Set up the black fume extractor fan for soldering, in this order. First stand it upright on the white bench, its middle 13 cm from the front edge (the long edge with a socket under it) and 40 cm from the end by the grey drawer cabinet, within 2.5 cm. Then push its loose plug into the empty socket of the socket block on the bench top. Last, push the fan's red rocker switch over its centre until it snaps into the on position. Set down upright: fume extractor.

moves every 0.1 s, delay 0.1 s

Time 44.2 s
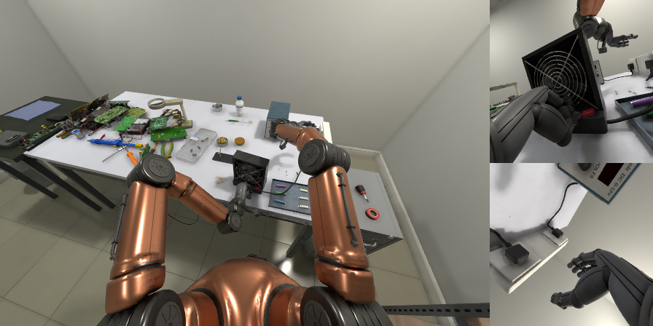C548 R580622408593530481518507598051t512507605i518571606m503571605r489571602e548576322 L506656354555563555523551417000t517463567i515460604m505464563r491466556e433588319

hold
hold
Li503510495
Li502508496
Li502509495
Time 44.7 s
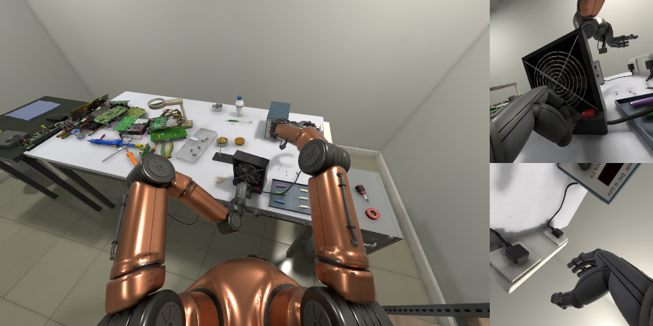C548 R580622408593530481518507598051t512507605i518571606m503571605r489571602e548576322 L506656354555563555523552417000t517463567i515461604m505464563r491466556e433588319

Li502510495
Li499509496
Li501511495
hold
Li502513494
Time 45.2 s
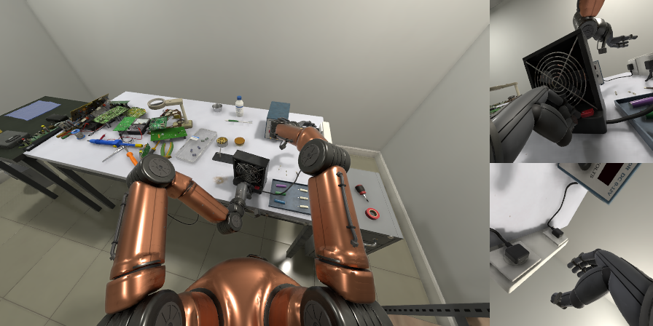C548 R580622408593530481518507598051t512507605i518571606m503571605r489571602e548576322 L506656354555563554523552417000t517463567i515459605m505464563r491466556e433588319

Li500510496
hold
Li502512495
hold
hold
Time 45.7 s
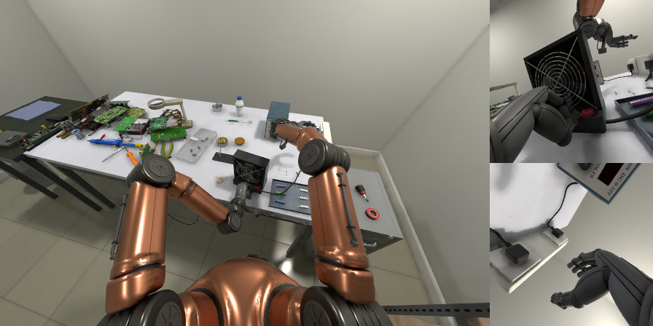C548 R580622408593530481518507598051t512507605i518571606m503571605r489571602e548576322 L506656354555563554522552417000t517463567i514458605m505464563r491466556e433588319

Li503513495
hold
Rt500495500i500505500m500505500r500506500 L499506498i503514494
Rt500483499i500517499m500517500r500518500 L498496495
Rt500483499i500517499m500517500r500515500 L495484492
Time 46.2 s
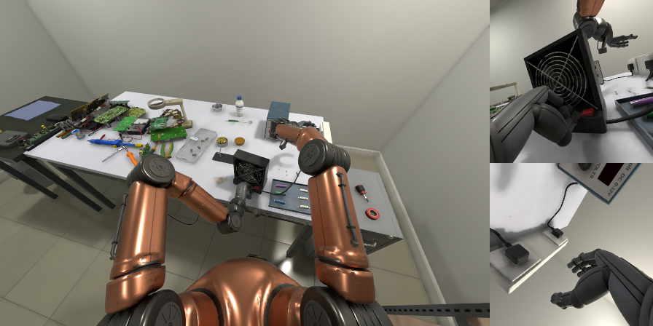C548 R580622408593530481518507598052t512507605i518572606m503572605r489572602e548576322 L506656354555564554523551417000t517463567i514459605m505464563r491466556e433588319

L483474491i501505498
Ri500504499r500505500 L468472491i499496502
L457476492i499494502
Rt500499500 L452481494i499494502
L450484495
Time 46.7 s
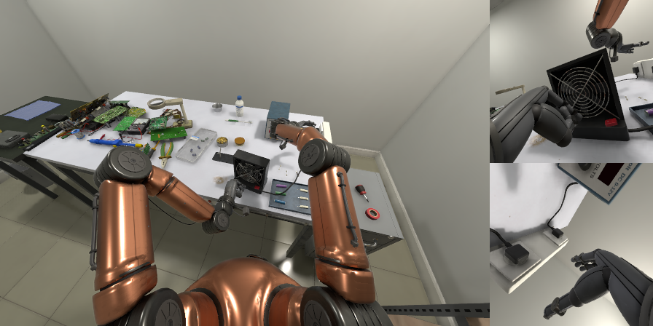C548 R580622408593530481518508598080t512490603i518589604m503589605r489590602e548576322 L493645349554565553522550416000t517463567i515464603m505464563r491466556e422573311

L450485495i499496501
L453486494i500497501
L458487495i500499500
L463489496i500499501
L469490497
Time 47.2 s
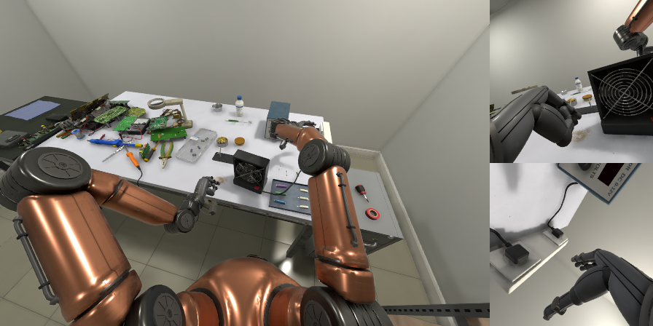C548 R580622408593530481518508598080t512490603i518589604m503589605r489590602e548576322 L467637346554565553522550416000t517463567i515462604m505464563r491466556e406558292

L475492497
L481494498i500498501
L489497499
hold
hold
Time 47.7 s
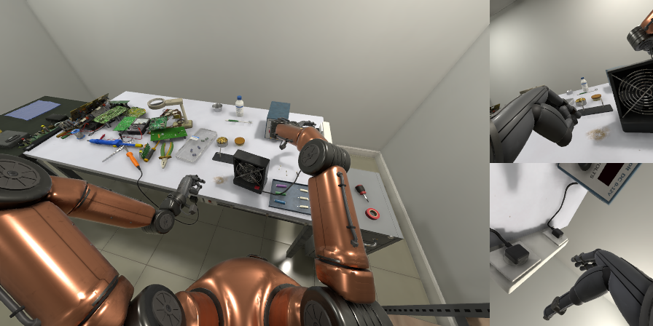C548 R580622408593530481518508598080t512490603i518589604m503589605r489590602e548576322 L455633345554565553522550416000t517463567i515459605m505464563r491466556e402551282

hold
hold
hold
R500500501
hold
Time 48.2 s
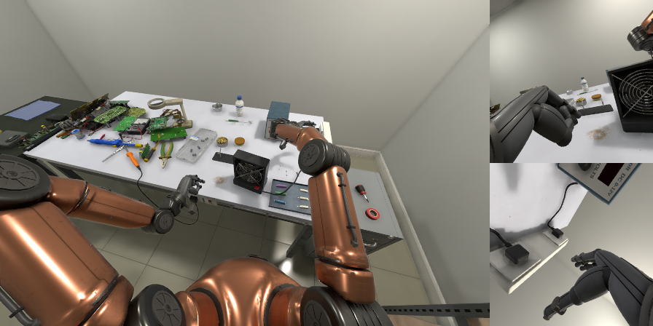C548 R580622408593530481518508598080t512490603i518589604m503589605r489590602e548576322 L455633345554565553522550416000t517463567i515459605m505464563r491466556e402551282

R500500500
hold
hold
hold
hold
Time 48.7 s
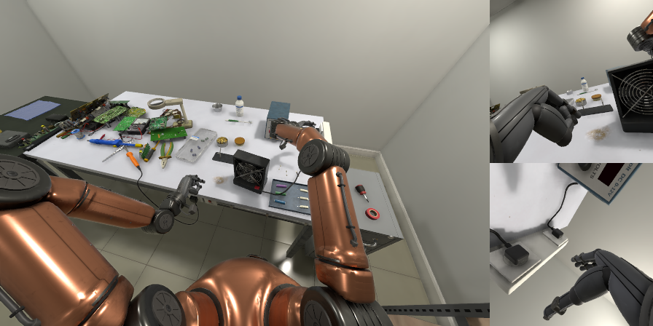C548 R580622408593530481518508598080t512490603i518589604m503589605r489590602e548576322 L455633345554565553522550416000t517463567i515459605m505464563r491466556e402551282

hold
hold
hold
hold
hold
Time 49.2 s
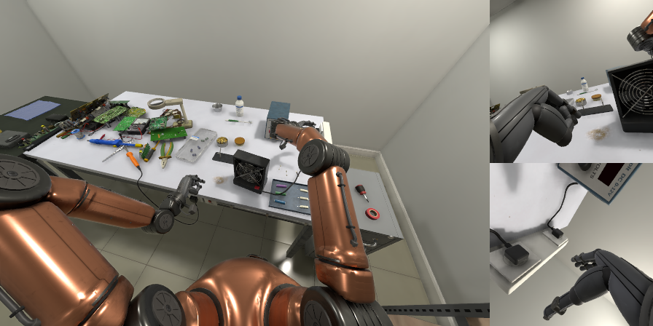C548 R580622408593530481518508598080t512490603i518589604m503589605r489590602e548576322 L455633345554565553522550416000t517463567i515459605m505464563r491466556e402551282

hold
hold
hold
hold
hold
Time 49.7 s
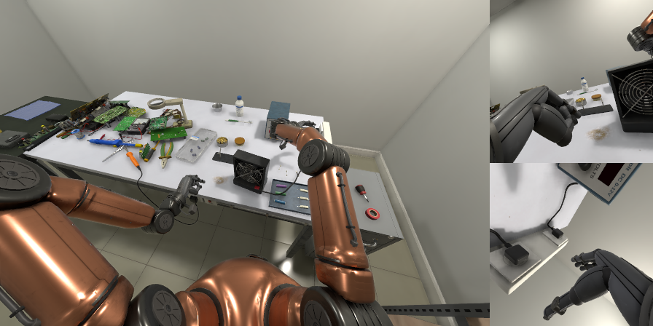C548 R580622408593530481518508598080t512490603i518589604m503589605r489590602e548576322 L455633345554565553522550416000t517463567i515459605m505464563r491466556e402551282

hold
hold
hold
hold
hold
